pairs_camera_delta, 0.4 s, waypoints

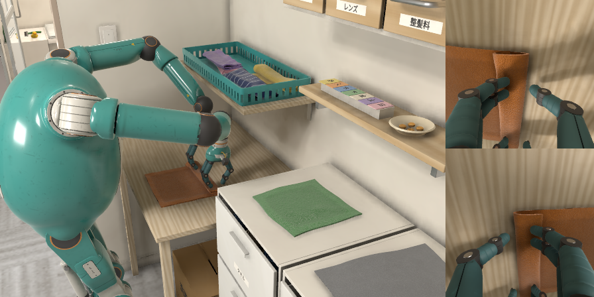R -23 118 1675, -7 90 43, -92 11 -37, 33, tips 0 -25 145, 12 25 147, -12 25 146. L -83 59 1803, -5 93 37, 91 -11 39, 32, tips 0 25 145, 12 -24 147, -12 -25 146. Base. Camera 868, -3 -90 -43

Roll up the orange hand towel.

R: position x=+0 y=+10 z=+5 rotation rx=-1.6 ry=-1.8 rz=+4.0 grip=-12 thumb thumb_x=+0 thumb_y=+6 thumb_z=-2 index index_x=+0 index_y=-4 index_z=-1 middle middle_x=+0 middle_y=-4 middle_z=-1 | L: position x=-1 y=+10 z=+4 rotation rx=-2.0 ry=-1.8 rz=+3.8 grip=-8 thumb thumb_x=+0 thumb_y=-4 thumb_z=+0 index index_x=+0 index_y=+4 index_z=+0 middle middle_x=+0 middle_y=+4 middle_z=+0 | base forward=+0 left=+0 turn_left=+0.0
